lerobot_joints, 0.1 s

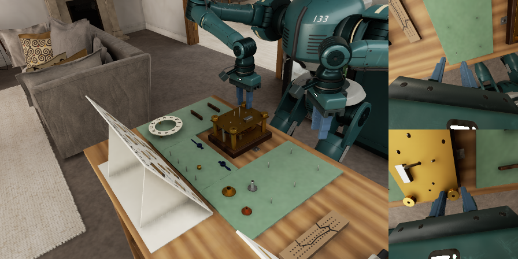R joints 106 24 -109 118 -82 73 -93, 348 -51 96, 0 0 -100, 6 -100 0, 34. L joints 113 66 -105 117 -79 91 -162, 394 286 170, 0 0 -100, -52 -85 0, 34. Torso joints 349. Base. Camera 976 634 621, -42 -72 -56, -82 56 -10
{"right_j1.pos": 106.5, "right_j2.pos": 23.9, "right_j3.pos": -109.1, "right_j4.pos": 118.1, "right_j5.pos": -81.9, "right_j6.pos": 72.6, "right_j7.pos": -93.0, "right_grip.pos": 31, "left_j1.pos": 112.9, "left_j2.pos": 65.8, "left_j3.pos": -104.8, "left_j4.pos": 116.8, "left_j5.pos": -79.0, "left_j6.pos": 91.1, "left_j7.pos": -161.7, "left_grip.pos": 31, "t1.pos": 349.0, "forward.pos": 0.0, "left.pos": 0.0, "turn_left.pos": 0.0}

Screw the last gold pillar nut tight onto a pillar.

{"right_j1.pos": 105.5, "right_j2.pos": 24.2, "right_j3.pos": -108.1, "right_j4.pos": 118.2, "right_j5.pos": -82.7, "right_j6.pos": 73.5, "right_j7.pos": -120.5, "right_grip.pos": 31, "left_j1.pos": 112.9, "left_j2.pos": 65.8, "left_j3.pos": -104.9, "left_j4.pos": 116.8, "left_j5.pos": -79.0, "left_j6.pos": 91.1, "left_j7.pos": -161.7, "left_grip.pos": 31, "t1.pos": 348.9, "forward.pos": -0.2, "left.pos": 0.2, "turn_left.pos": 0.0}
